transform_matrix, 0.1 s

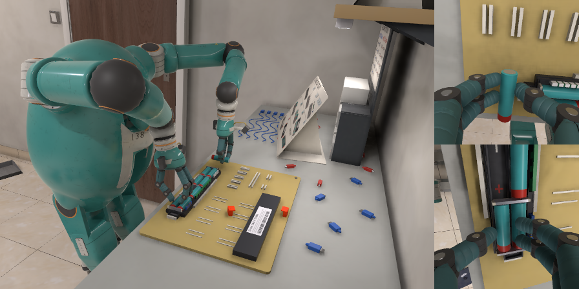R 310 -105 42, 24 -2 -97, 97 1 24, 20, tips 0 -20 145, 12 18 146, -12 17 147. L 346 184 53, 1 3 -100, 3 -100 -3, 13, tips 0 16 145, 12 -13 147, -12 -14 146. Base. Camera 680 -846 550, -31 87 -38, 93 35 6
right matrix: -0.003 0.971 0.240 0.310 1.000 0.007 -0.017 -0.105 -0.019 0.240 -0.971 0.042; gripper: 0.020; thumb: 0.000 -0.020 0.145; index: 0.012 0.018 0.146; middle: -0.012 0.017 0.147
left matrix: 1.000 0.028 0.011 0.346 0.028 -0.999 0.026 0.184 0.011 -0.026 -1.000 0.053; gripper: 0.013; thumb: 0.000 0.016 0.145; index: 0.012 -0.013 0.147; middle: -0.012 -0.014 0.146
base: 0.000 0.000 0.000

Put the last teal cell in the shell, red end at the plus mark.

right matrix: -0.003 0.971 0.240 0.312 1.000 0.007 -0.018 -0.105 -0.019 0.240 -0.971 0.050; gripper: 0.025; thumb: 0.000 -0.021 0.146; index: 0.012 0.021 0.146; middle: -0.012 0.021 0.147
left matrix: 0.953 0.303 0.025 0.339 0.303 -0.953 -0.004 0.148 0.023 0.011 -1.000 0.063; gripper: 0.000; thumb: 0.000 0.002 0.139; index: 0.012 0.000 0.142; middle: -0.012 -0.004 0.142
